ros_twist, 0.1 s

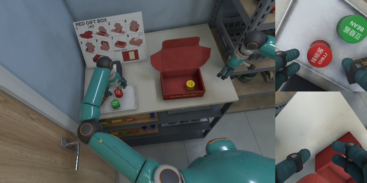R 522 -126 144, 8 18 -98, -78 63 5, 32, tips 0 -25 145, 12 24 147, -12 24 147. L 542 429 72, 0 -1 -100, -52 86 -1, 63, tips 0 40 145, 12 -40 146, -12 -40 146. Base. Camera 42 249 929, 48 7 -87, -8 -99 -12

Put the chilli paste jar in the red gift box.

right_twist: {linear: {x: 0.000, y: 0.000, z: 0.000}, angular: {x: 0.00, y: 0.00, z: 0.00}}
right_gripper: {position: 0.032}
right_thumb: {thumb_x: 0.000, thumb_y: 0.000, thumb_z: 0.000}
right_index: {index_x: 0.000, index_y: 0.000, index_z: 0.000}
right_middle: {middle_x: 0.000, middle_y: 0.000, middle_z: 0.000}
left_twist: {linear: {x: -0.004, y: 0.000, z: -0.067}, angular: {x: 0.00, y: 0.00, z: 0.00}}
left_gripper: {position: 0.055}
left_thumb: {thumb_x: 0.000, thumb_y: -0.021, thumb_z: 0.000}
left_index: {index_x: 0.000, index_y: 0.014, index_z: 0.000}
left_middle: {middle_x: 0.000, middle_y: 0.014, middle_z: 0.000}
cmd_vel: {linear: {x: 0.000, y: 0.000}, angular: {z: 0.00}}
